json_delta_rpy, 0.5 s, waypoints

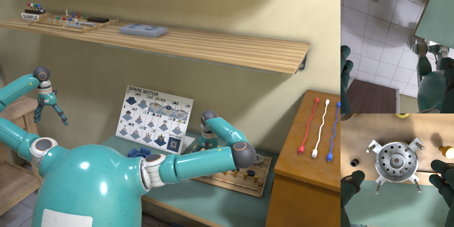R 379 -398 927, 0 -1 -100, -4 -100 1, 95, tips 0 -57 146, 12 55 147, -12 55 147. L 320 341 1095, 0 0 -100, 0 -100 0, 126, tips 0 75 145, 12 -74 147, -12 -74 147. Camera -834 -500 1815, 86 20 -46, 22 -98 0

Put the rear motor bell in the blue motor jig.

{"right": {"position": {"x": 0.8, "y": 0.8, "z": -39.9}, "rotation": {"roll": 0.1, "pitch": -0.1, "yaw": 0.2}, "grip": 0.77, "thumb": {"thumb_x": 0.0, "thumb_y": -0.7, "thumb_z": -0.1}, "index": {"index_x": 0.0, "index_y": 1.0, "index_z": -0.2}, "middle": {"middle_x": 0.0, "middle_y": 1.0, "middle_z": -0.2}}, "left": {"position": {"x": 0.3, "y": 0.1, "z": 0.0}}}
